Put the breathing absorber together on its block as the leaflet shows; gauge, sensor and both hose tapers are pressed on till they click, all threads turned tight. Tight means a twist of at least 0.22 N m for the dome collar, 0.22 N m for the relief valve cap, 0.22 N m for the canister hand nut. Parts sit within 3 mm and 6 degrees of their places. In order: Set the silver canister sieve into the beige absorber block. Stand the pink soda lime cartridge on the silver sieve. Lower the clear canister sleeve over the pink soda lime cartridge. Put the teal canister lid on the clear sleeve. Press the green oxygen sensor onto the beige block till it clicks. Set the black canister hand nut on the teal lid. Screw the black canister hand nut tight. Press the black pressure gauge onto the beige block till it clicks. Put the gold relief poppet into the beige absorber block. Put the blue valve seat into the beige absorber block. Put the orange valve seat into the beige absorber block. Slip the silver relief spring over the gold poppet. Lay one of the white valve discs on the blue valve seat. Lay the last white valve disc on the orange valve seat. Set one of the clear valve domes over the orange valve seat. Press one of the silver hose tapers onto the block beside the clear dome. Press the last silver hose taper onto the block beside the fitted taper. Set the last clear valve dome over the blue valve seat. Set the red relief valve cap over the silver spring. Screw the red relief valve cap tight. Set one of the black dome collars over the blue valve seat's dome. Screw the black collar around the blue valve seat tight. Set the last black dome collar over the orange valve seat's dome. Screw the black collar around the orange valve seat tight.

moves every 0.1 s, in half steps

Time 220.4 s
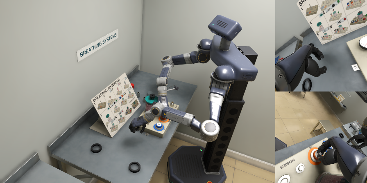C534 R557758558500600498506498400002t514537624i524554625m506556625r490543556l478542551e570705660 L509752509500600500598500480031t515476624i524430625m507430625r490460566l478461560e600702460

Rt500503499i500499499m500498499
Rt500499500i500501500m500501500
Rt500498500i500502500m500502500
Rt500497500i500503500m500503500
Rt500496500i500504500m500504500
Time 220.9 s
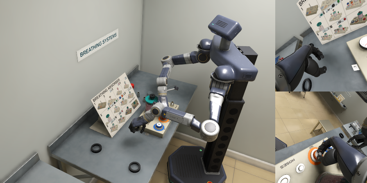C534 R557758558500600498506498400008t514535624i524556625m506559625r490543556l478542551e570705660 L509752509500600500598500480031t515476624i524430625m507430625r490460566l478461560e600702460

Rt500495500i500508500m500506500r500498504l500499504
Rt500497500m500504500l500499503
Ri500504500r500498507l501498506
Rr500500504l500500503
Rr500500502l500501503
